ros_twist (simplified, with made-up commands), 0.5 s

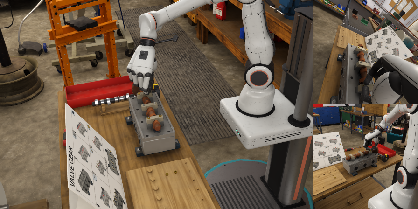R 520 -97 153, 2 -1 -100, 51 86 0, 0, tips 24 54 155, 26 78 157, 9 64 89, -14 61 80, -31 59 73. Base. Camera 758 1172 958, -17 -81 -56, -97 24 -5

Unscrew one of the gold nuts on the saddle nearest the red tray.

twist: {linear: {x: 0.001, y: 0.003, z: -0.001}, angular: {x: 0.01, y: 0.00, z: 0.88}}
gripper: {position: 0.000}
thumb: {thumb_x: 0.000, thumb_y: 0.000, thumb_z: 0.000}
index: {index_x: 0.000, index_y: 0.000, index_z: 0.000}
middle: {middle_x: 0.000, middle_y: 0.000, middle_z: 0.000}
ring: {ring_x: 0.000, ring_y: 0.000, ring_z: 0.000}
little: {little_x: 0.000, little_y: 0.000, little_z: 0.000}
cmd_vel: {linear: {x: 0.000, y: 0.000}, angular: {z: 0.000}}
